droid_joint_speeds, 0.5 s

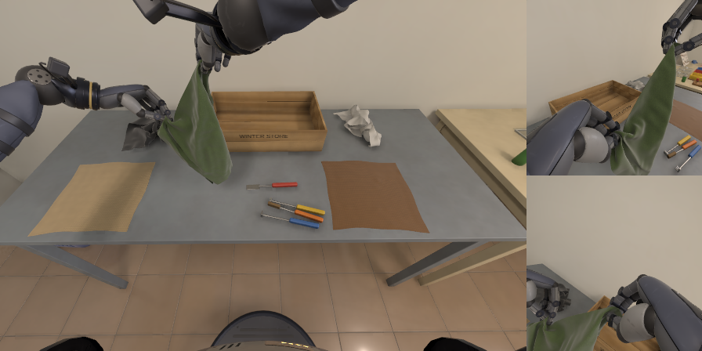R joints 150 0 -133 99 67 -24 116, 566 120 433, 33 35 -87, 88 23 42, 0, tips 16 46 121, 21 58 125, 5 54 124, -12 52 122, -27 54 109. L joints 67 62 -55 84 124 -62 -6, 575 256 299, -19 -65 -74, -88 45 -17, 0, tips 15 -55 118, 23 -57 126, 4 -48 122, -12 -50 122, -28 -52 110. Torso joints 708. Base. Head 0 50. Camera 127 0 615, 64 0 -77, 0 -100 0

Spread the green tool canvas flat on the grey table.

[0.00, 0.00, 0.00, 0.00, 0.00, 0.00, 0.00, 1.00, 0.000, 0.000, 0.000, 0.000, 0.000, 0.000, 0.000, 0.000, 0.000, 0.000, 0.000, 0.000, 0.000, 0.000, 0.000, -0.16, -0.02, -0.02, 0.07, 0.08, 0.18, 0.16, 1.00, -0.008, 0.053, 0.034, 0.003, -0.031, 0.015, -0.002, -0.019, 0.007, 0.000, -0.014, 0.000, 0.000, -0.010, 0.000, 0.000, 0.000, 0.000, 0.000, 0.00, 0.00]
